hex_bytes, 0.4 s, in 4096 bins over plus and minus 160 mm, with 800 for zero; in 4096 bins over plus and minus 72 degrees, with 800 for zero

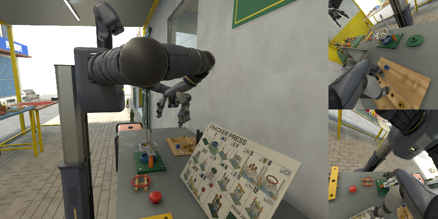R 35 135 624, 1 100 0, -90 0 43, 96, tips 15 -12 123, 24 104 125, 6 106 125, -10 40 66, -21 39 59. L 127 331 1210, 0 100 -1, 34 1 94, 18, tips 14 -24 125, 15 -69 125, 6 -44 74, -10 -40 66, -22 -39 60. Base. Camera 466, 0 17 98, 100 -1 0

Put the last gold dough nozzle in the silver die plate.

800800800800800800000800800800800800800800800800800800800800800800759A58A307FE803667D15800800800800800800800800800800800800800800800800800800
